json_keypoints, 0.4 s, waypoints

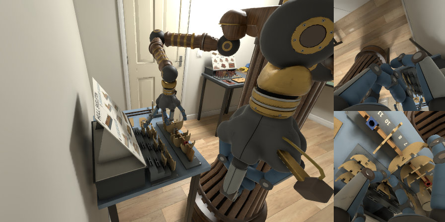R 494 -156 144, 0 0 -100, -1 100 0, 0, tips 0 -10 177, 117 0 176, 0 9 178, -129 0 171. L 581 412 357, -1 0 -100, 94 35 -1, 4, tips 0 17 167, -25 0 113, -1 -7 177, 15 0 151. Base. Camera 812 545 645, -36 -80 -49, -92 39 4
{"right": {"points": [493.8, -156.4, 263.8, 494.3, -166.4, 143.8, 494.0, -146.4, 143.8], "thumb": [0.0, -9.7, 177.5], "index": [117.3, 0.0, 175.9], "middle": [0.0, 9.0, 178.0], "ring": [-128.9, 0.0, 171.2]}, "left": {"points": [581.7, 411.4, 476.6, 592.3, 416.0, 356.5, 569.4, 407.5, 356.7], "thumb": [0.0, 16.7, 167.0], "index": [-25.2, 0.1, 113.0], "middle": [-0.5, -7.4, 177.4], "ring": [15.1, 0.3, 151.5]}, "base": [0.0, 0.0, 0.000]}

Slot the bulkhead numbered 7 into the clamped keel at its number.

{"right": {"points": [493.4, -156.5, 253.8, 494.3, -166.4, 133.8, 494.0, -146.4, 133.8], "thumb": [0.0, 4.0, 168.8], "index": [115.2, 0.0, 176.9], "middle": [0.7, -10.3, 165.8], "ring": [-130.3, 0.0, 169.7]}, "left": {"points": [582.3, 411.8, 476.8, 593.4, 416.7, 356.7, 569.7, 407.7, 356.9], "thumb": [0.0, 18.3, 170.3], "index": [-26.3, 0.0, 113.5], "middle": [-0.4, -8.1, 176.7], "ring": [18.5, 0.3, 148.7]}, "base": [0.4, 0.1, 0.000]}
